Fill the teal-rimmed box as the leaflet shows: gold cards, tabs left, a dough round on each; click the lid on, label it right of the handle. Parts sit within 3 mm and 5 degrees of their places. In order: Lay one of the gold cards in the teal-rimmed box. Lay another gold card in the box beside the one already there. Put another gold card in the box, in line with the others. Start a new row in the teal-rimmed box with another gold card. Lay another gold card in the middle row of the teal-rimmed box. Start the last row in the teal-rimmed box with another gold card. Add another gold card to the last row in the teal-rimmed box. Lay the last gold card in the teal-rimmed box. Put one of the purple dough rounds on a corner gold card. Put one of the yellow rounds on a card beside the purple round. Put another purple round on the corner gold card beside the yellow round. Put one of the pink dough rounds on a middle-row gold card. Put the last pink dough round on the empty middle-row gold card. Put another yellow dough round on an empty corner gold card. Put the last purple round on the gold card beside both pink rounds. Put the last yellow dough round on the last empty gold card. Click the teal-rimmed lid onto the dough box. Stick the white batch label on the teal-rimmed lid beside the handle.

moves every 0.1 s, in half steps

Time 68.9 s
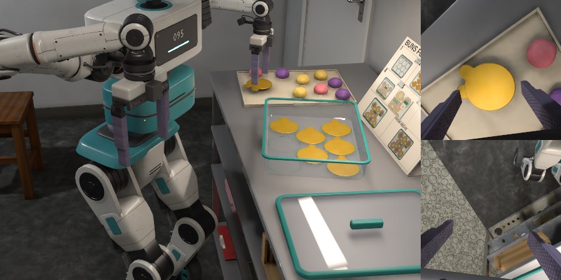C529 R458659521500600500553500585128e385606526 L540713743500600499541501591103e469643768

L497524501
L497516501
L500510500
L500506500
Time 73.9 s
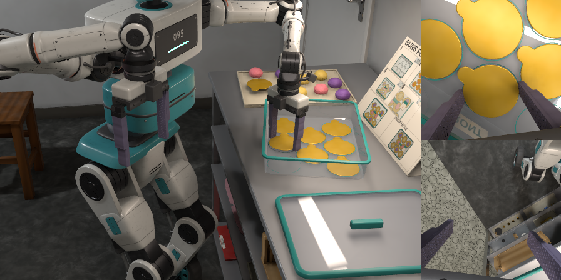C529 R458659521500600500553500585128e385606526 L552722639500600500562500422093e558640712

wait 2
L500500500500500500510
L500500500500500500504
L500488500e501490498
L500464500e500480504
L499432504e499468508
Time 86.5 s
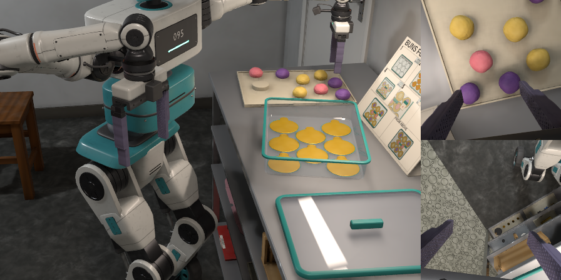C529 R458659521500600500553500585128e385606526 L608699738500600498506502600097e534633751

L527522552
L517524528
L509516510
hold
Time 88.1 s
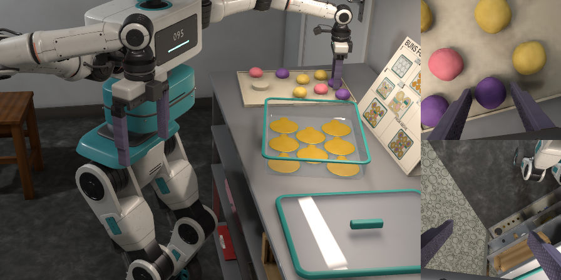C529 R458659521500600500553500585128e385606526 L612720746500600500509500600066e538637747

L500504500
hold
hold
hold
L500500500502500501474
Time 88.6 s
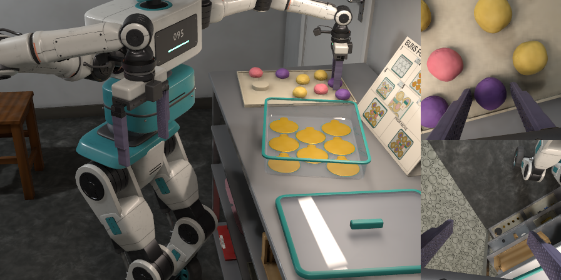C529 R458659521500600500553500585128e385606526 L612721746501600500509500600066e538637747

hold
L500500500500500500500
hold
hold
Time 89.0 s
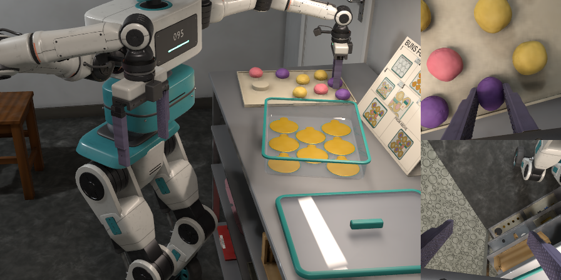C529 R458659521500600500553500585128e385606526 L612721746500600501509499600041e538637747

L500500500500500500497
hold
hold
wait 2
L500476500
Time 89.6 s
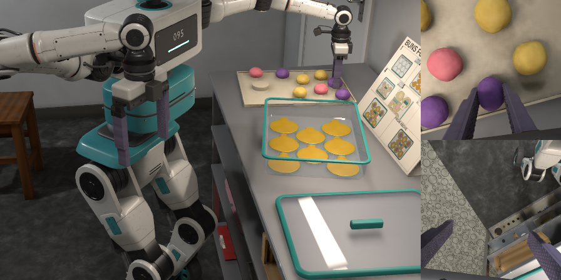C529 R458659521500600500553500585128e385606526 L612721746500600501509499600039e538637747

L499446497
L498414488
L494398472
L489414435
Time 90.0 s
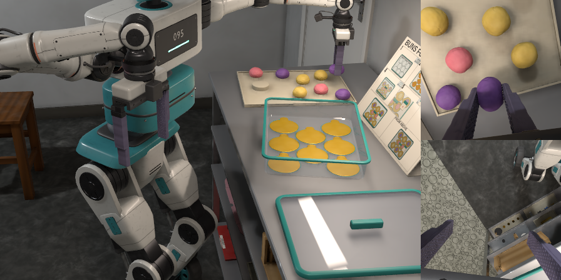C529 R458659521500600500553500585128e385606526 L611704743501600500509499600039e536634749

Re500502500 L482442400e503484499
L479470380
L479488373
L478500371
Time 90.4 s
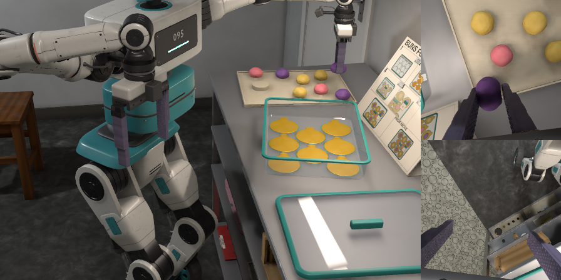C529 R458659521500600500553500585128e385606526 L607696719501600501509499600039e537632748

L476502370
L477500368
L478500371
L478506373e539486446
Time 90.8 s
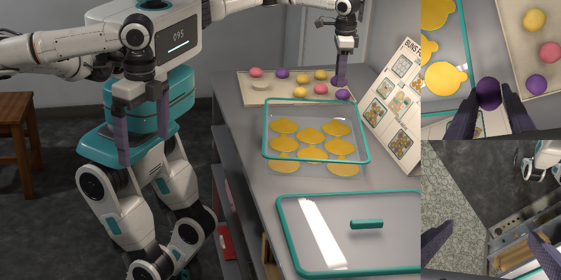C529 R458659521500600500553500585128e385606526 L602696690501600501509499600039e545631739

L480510378e537490444
L481514396e536498443
L486524417e525502454
L492528445
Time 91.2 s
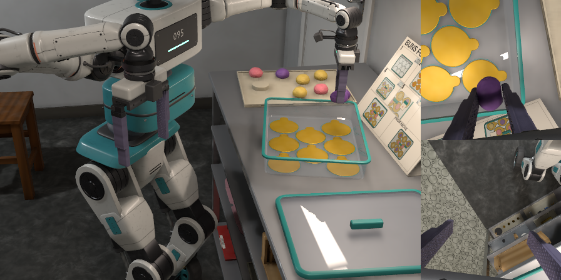C529 R458659521500600500553500585128e385606526 L597700667500600501509499600039e553630727

L496526473
L497516490
hold
hold
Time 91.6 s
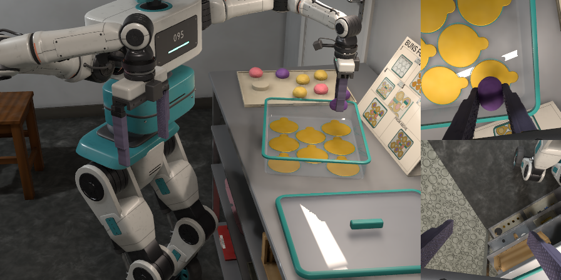C529 R458659521500600500553500585128e385606526 L597703663500600501509499600039e554631724

hold
L500520500
L503542499
L502556501
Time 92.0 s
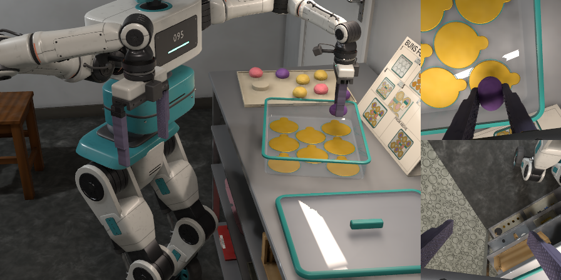C529 R458659521500600500553500585128e385607526 L597709663500600501509499600038e554633724

L501556498497500501500
L501548498
L503536499
L502524501
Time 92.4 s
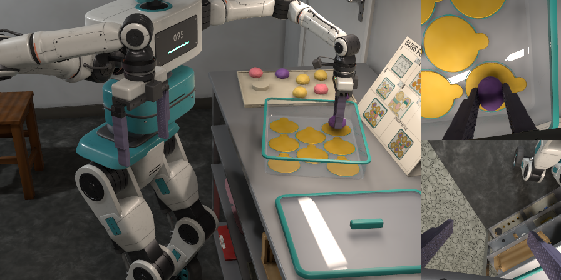C529 R458659521500600500553500585128e385607526 L597719663500600500509500600038e554637723

L500514500
L499508502
L500504500
L500502500
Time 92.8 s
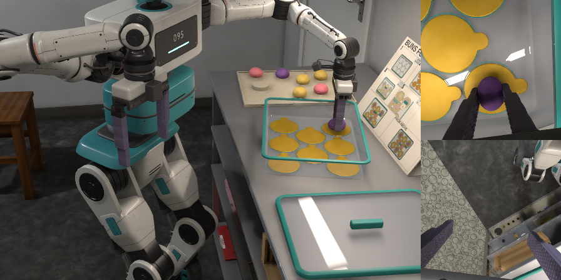C529 R458659521500600500553500585128e385607526 L597721663500600500509500600038e554637723

hold
hold
L500500500500500500528
hold
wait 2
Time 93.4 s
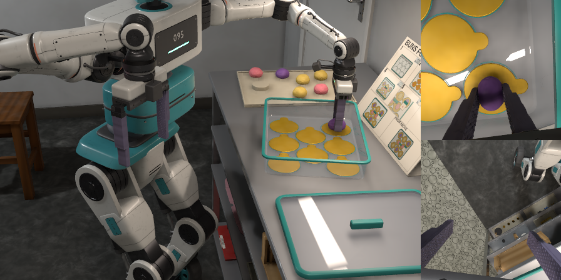C529 R458659521500600500553500585128e385607526 L597721663500600500509500600038e554637723

hold
hold
L500496500
L500476500
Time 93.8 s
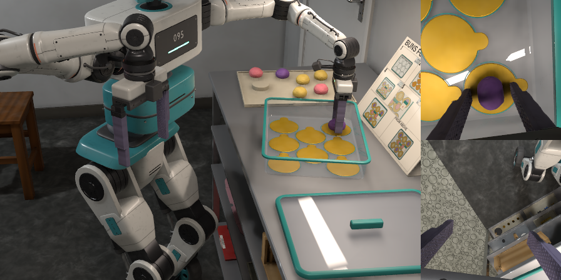C529 R458659521500600500553500585128e385607526 L597720663500600500509500600066e554637723

L500452500
L500424506e494470510
L501406520e490464520
L502418555e480476539
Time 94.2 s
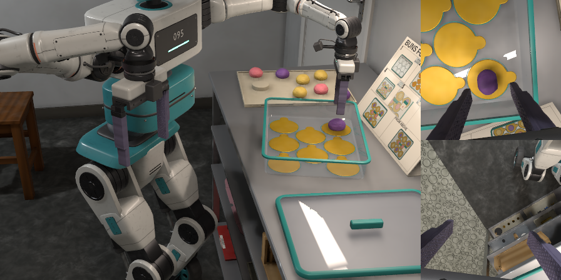C529 R458659521500600500553500585128e385606526 L598703666500600499509501600066e553632726

L502444591e465488561
L504468614
L502486619
L504496620
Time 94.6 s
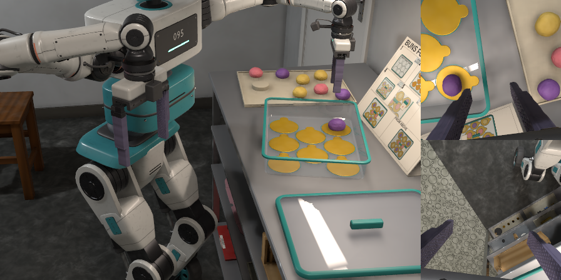C529 R458659521500600500553500585128e385606526 L598697691500600499509501600066e544631740

L503500622
L503502622
L505502623
L505500623
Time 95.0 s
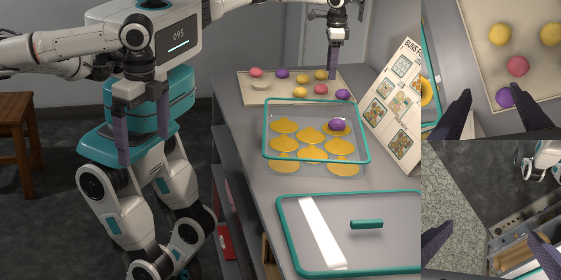C529 R458659521500600500553500585128e385606526 L599697718500600499509501600066e534633751

L503500622
L504502620
L504506620
L505512618
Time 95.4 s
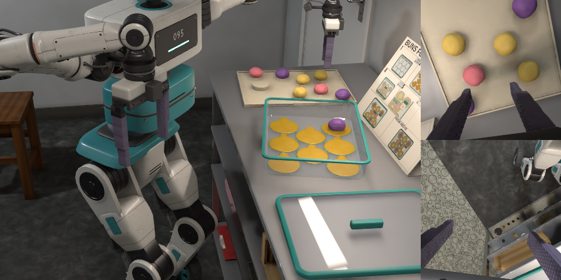C529 R458659521500600500553500585128e385606526 L600698745499600499509501600066e527634756

L503518611
L503528590
L504538566
L502538538
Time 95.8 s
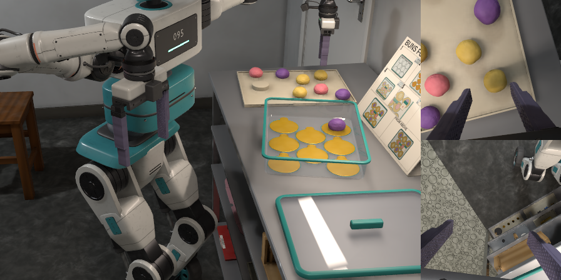C529 R458659521500600500553500585128e385606526 L601703761499600499509501600066e526634757

L502532518
L502518505
hold
hold
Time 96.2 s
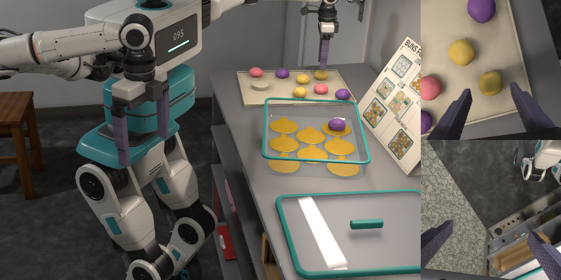C529 R458659521500600500553500585128e385606526 L601708764500600500509500600066e527634756

hold
L498530499
L498558499
L500556500501500498500
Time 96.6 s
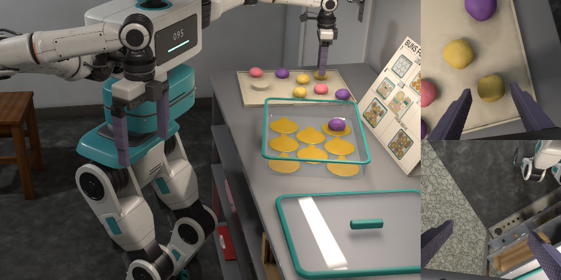C529 R458659521500600500553500585128e385606526 L601716764500600500509500600066e527635756

L500538500
L500524500
L500516500
L500510500
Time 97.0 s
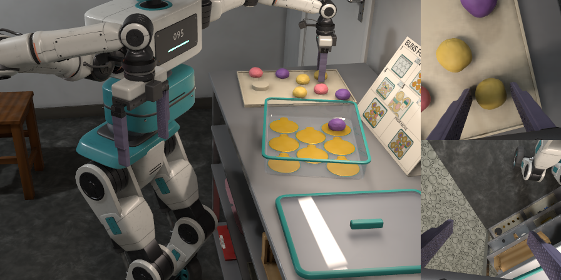C529 R458659521500600500553500585128e385606526 L601720764500600500509500600066e528635756

L500504500
hold
hold
L500500500500500500473
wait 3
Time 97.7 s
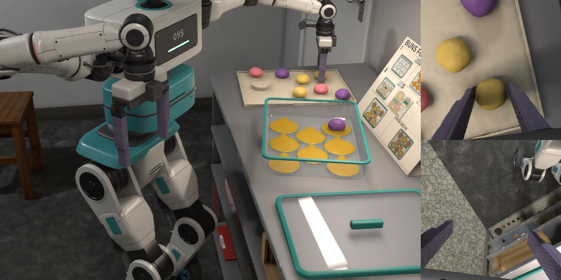C529 R458659521500600500553500585128e385606526 L601721764501600500509500600048e528635756

hold
hold
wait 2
L500474500
L501446498
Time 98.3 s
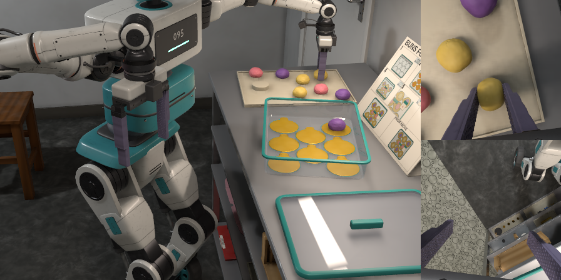C529 R458659521500600500553500585128e385606526 L601719764500600500509500600040e527635756

L499414487
L497396469
L497412432
L494442396
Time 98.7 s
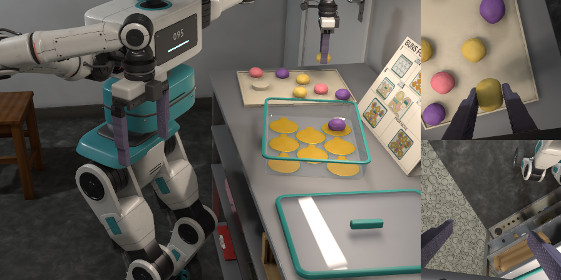C529 R458659521500600500553500585128e385606526 L600699756501600500509500600040e524634758

L494472375
L494490369
L493498366
L491500365
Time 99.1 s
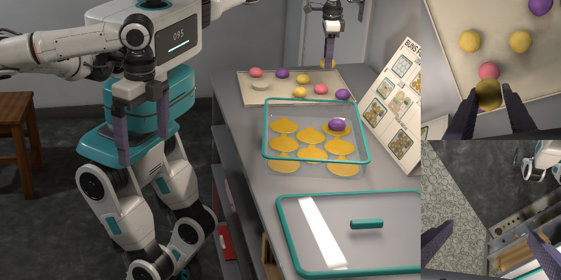C529 R458659521500600500553500585128e385606526 L599695732501600501509499600040e529633755

L493502366
L493500366e549496457
Re498498499 L493500366e552492450
L492502368e553496442
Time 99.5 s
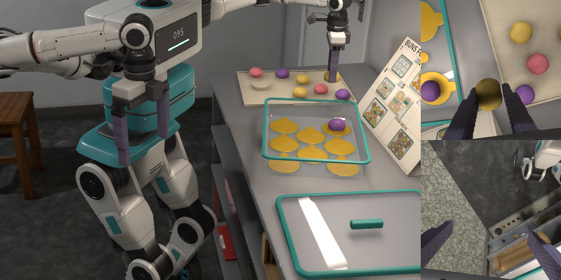C529 R458659521500600500553500585128e385606526 L597696698501600501509499600040e539633746

L494500369e554500435
L494500369e556498425
L492498368e552494417
L492500368e548494412
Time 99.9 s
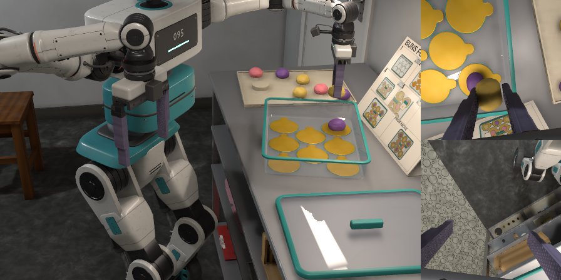C529 R458659521500600500553500585128e385606526 L596696669500600501509499600040e551632729

L493504370e541496407
L494510375
L496514391
L496520412
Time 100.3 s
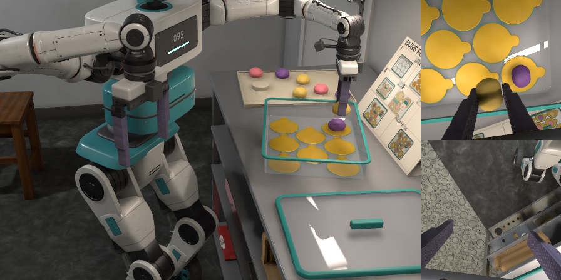C529 R458659521500600500553500585128e385606526 L594698642500600501509499600040e559632708

L497526443
L499528470
L500518489
L501506498
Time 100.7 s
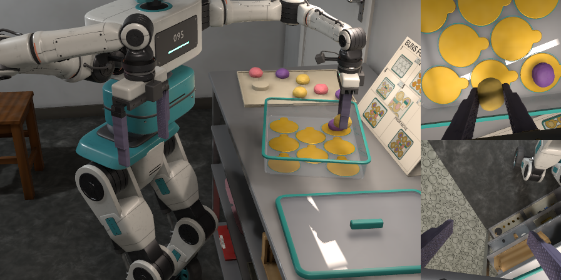C529 R458659521500600500553500585128e385606526 L594703634500600500509499600040e560635701

hold
hold
hold
L500520500
L500542500
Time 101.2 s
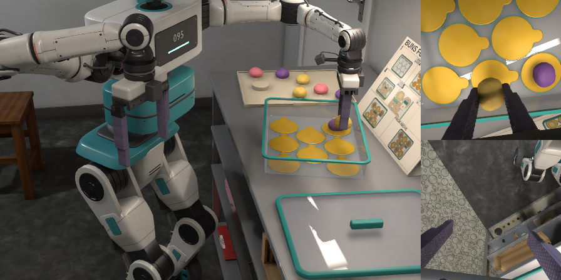C529 R458659521500600500553500585128e385606526 L594705634501600500509500600040e560635701

L500556500499500502500
L500558500
L500550500
L500536500
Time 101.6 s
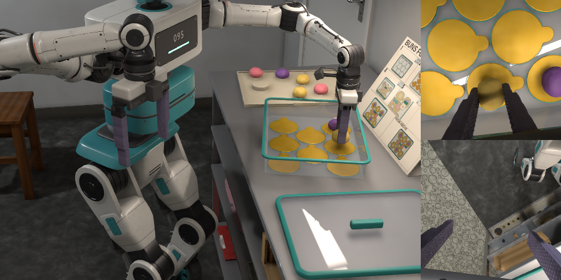C529 R458659521500600500553500585128e385606526 L594717634500600500509500600040e560641701

L500524500
L498516499
L498510499
L500504500
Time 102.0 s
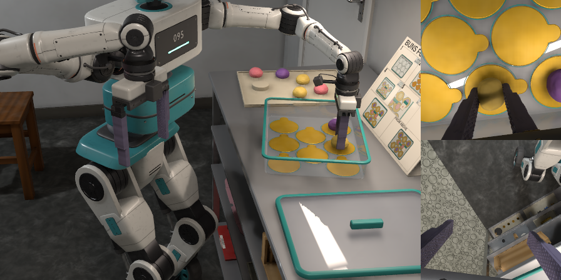C529 R458659521500600500553500585128e385606526 L594721634500600500509500600040e560643700

hold
L500500500
hold
hold
hold
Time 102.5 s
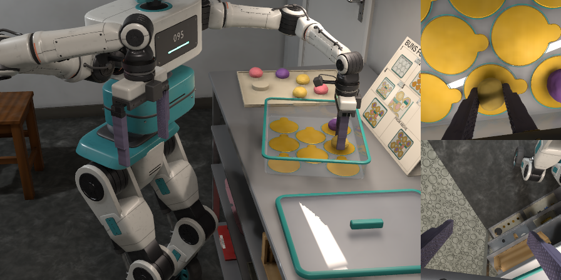C529 R458659521500600500553500585128e385606526 L594721634500600500509500600040e560643700

L500500500500500500526
hold
hold
hold
